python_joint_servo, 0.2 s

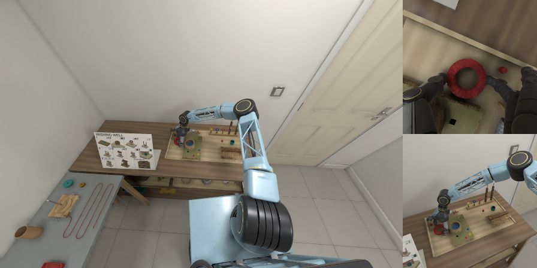R joints 17 85 60 82 113 -47 -136, 776 319 34, -2 31 -95, 99 17 4, 84, tips 0 -62 175, 30 113 166, 0 46 178, -30 113 166. Torso joints 648. Camera 16 195 996, 64 -7 -76, -10 -99 0
arm.servo_j([0.289, 1.483, 1.051, 1.433, 1.972, -0.813, -2.373])
arm.gripper.move(0.084)
arm.move_thumb(0.000, -0.062, 0.175)
arm.move_index(0.030, 0.113, 0.166)
arm.move_middle(0.000, 0.046, 0.178)
arm.move_ring(-0.030, 0.113, 0.166)
torso.move(0.648)

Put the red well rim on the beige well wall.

arm.servo_j([0.290, 1.472, 1.048, 1.445, 1.962, -0.799, -2.351])
arm.gripper.move(0.069)
arm.move_thumb(0.000, -0.044, 0.175)
arm.move_index(0.030, 0.105, 0.171)
arm.move_middle(0.000, 0.029, 0.175)
arm.move_ring(-0.030, 0.105, 0.171)
